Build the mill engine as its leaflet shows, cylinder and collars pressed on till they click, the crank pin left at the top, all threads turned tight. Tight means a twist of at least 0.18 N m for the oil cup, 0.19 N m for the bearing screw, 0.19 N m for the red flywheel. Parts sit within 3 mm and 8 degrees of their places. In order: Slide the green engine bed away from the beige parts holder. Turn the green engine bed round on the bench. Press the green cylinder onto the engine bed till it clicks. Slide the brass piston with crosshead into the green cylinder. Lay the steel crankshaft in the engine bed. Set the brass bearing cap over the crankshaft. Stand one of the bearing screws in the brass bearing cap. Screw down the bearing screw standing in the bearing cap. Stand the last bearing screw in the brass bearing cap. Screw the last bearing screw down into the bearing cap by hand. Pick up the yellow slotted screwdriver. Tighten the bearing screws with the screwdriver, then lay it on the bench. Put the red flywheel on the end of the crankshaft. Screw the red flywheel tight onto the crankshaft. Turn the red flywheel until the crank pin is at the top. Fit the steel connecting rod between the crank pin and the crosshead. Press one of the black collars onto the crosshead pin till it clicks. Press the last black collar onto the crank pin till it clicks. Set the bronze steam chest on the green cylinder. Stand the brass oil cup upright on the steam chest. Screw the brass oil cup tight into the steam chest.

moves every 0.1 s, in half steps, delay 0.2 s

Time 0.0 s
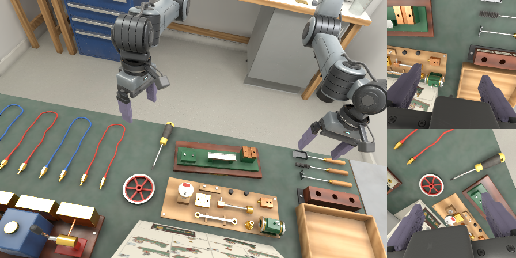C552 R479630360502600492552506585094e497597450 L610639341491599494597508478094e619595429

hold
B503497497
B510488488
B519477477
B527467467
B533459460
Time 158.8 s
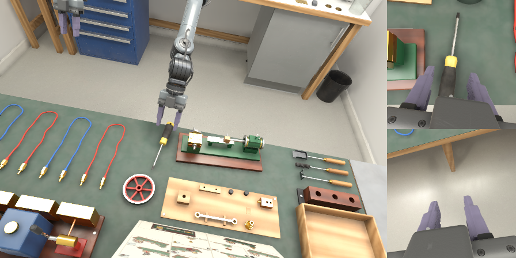C552 R395648467492591459402500518040e406602576 L498679384485584447404500527055e518602497

hold
hold
R500506500e500506500 L502506500
R500520500e500520500 L502520500e502520500
R500532500e500534500 L500532500e500534500
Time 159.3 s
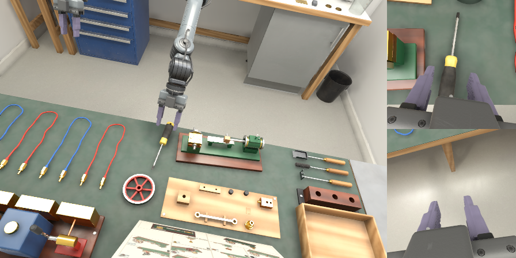C552 R395649467492591459402500519040e406602576 L498679384485584447404500527055e518603497

R500536500e502538500 L500536500e500538500
R500528500e502532500 L500528500e500530500
R502514500e502516500 L500514500e500516500
R500504500
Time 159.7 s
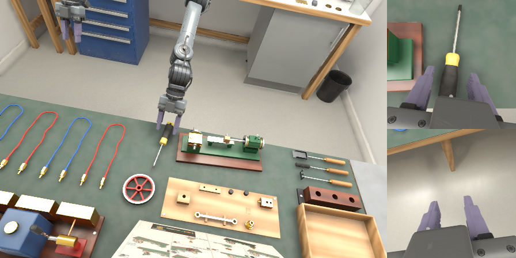C552 R395655467492591459402500518040e406608576 L498686384485584448404500527055e519609497

hold
hold
hold
L502496500494500501500
L503492503486500503500e512510524
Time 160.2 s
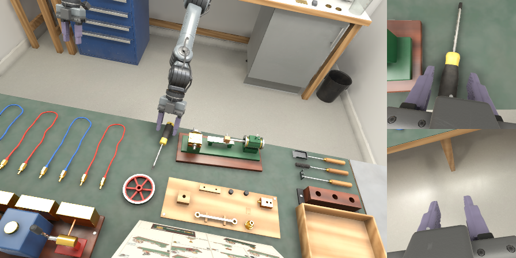C552 R395656467492591459402500519040e406610576 L498687384485584447404500527055e519611497

L502488510477500508500e523516544
L503486512467500510500e520518555
L501486514460500512500
L501488514458500512500
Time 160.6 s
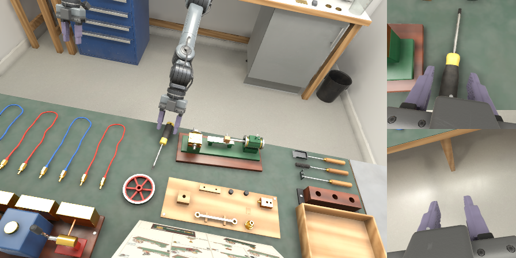C552 R395656467492591459402500518040e406610576 L498685384483578439404500527055e521613502

L504492516456500513500
L506500515456500513500
L504510516458500512500
L503518512460500512500
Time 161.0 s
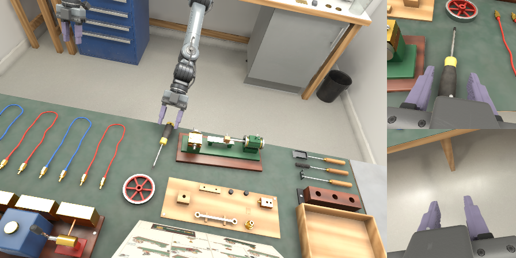C552 R395656467492591459402500519040e406610576 L499683387478554419404500527055e524615513

L501524504465500510500
L501528498475500506500
L498524492486500503500
L498518490494500501500
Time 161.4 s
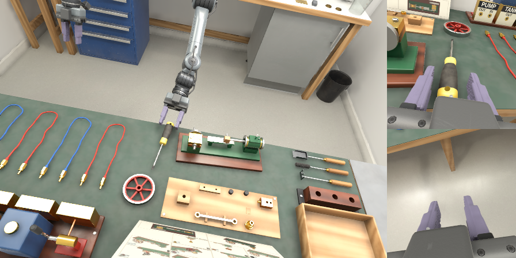C552 R395656467492591459402500519040e406610576 L499687390474526407404500527055e528616510

L498512492
L499508496500500500460
L500504498500500500460
L500500500500500500460
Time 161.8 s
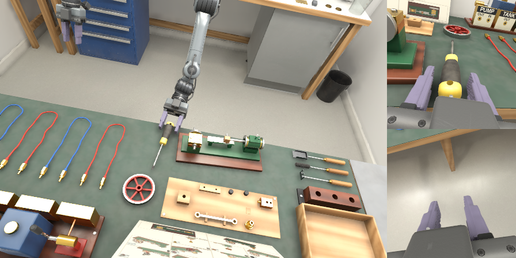C552 R395656467492591459402500519040e406610576 L499691388474519405404500526055e529613499

hold
L500500500500500500460
L500500500500500500490
L500500500500500500490
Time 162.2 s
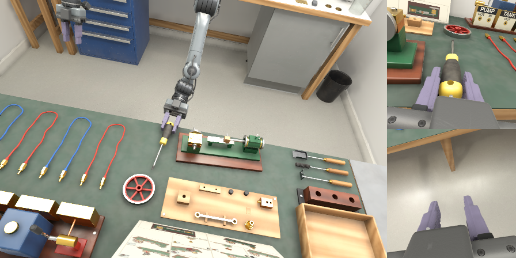C552 R395656467492591459402500518040e406610576 L499691388474519405404500526033e529613498

L500500500500500500490
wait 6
L500500498
hold
hold
hold
L500502498e506502501
Le511502502
Le512500499
hold
